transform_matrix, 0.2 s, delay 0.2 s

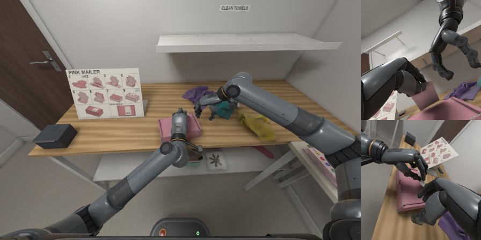R 566 -121 143, -1 0 -100, 40 92 -1, 44, tips 17 14 124, 26 75 125, 6 76 125, -15 75 121. L 568 -19 146, 89 -12 -44, -45 -11 -88, 0, tips 17 -41 123, 24 -54 125, 6 -54 124, -13 -42 59. Base. Head 0 46. Camera 131 0 563, 70 0 -72, 0 -100 0
right matrix: -0.916 0.402 -0.007 0.566 0.402 0.916 -0.003 -0.121 0.005 -0.006 -1.000 0.143; gripper: 0.044; thumb: 0.017 0.014 0.124; index: 0.026 0.075 0.125; middle: 0.006 0.076 0.125; ring: -0.015 0.075 0.121
left matrix: -0.061 -0.452 0.890 0.568 -0.986 -0.112 -0.124 -0.019 0.156 -0.885 -0.439 0.146; gripper: 0.000; thumb: 0.017 -0.041 0.123; index: 0.024 -0.054 0.125; middle: 0.006 -0.054 0.124; ring: -0.013 -0.042 0.059
base: 0.000 0.000 0.000
head: 0.000 0.800

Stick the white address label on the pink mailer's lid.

right matrix: -0.993 0.121 -0.002 0.607 0.121 0.993 -0.002 -0.104 0.002 -0.003 -1.000 0.136; gripper: 0.038; thumb: 0.017 0.019 0.124; index: 0.026 0.073 0.125; middle: 0.006 0.073 0.124; ring: -0.015 0.073 0.121
left matrix: -0.061 -0.453 0.889 0.551 -0.986 -0.112 -0.125 -0.023 0.156 -0.884 -0.440 0.124; thumb: 0.018 -0.045 0.122; index: 0.024 -0.050 0.124; middle: 0.006 -0.052 0.123; ring: -0.014 -0.042 0.059
head: -0.002 0.801
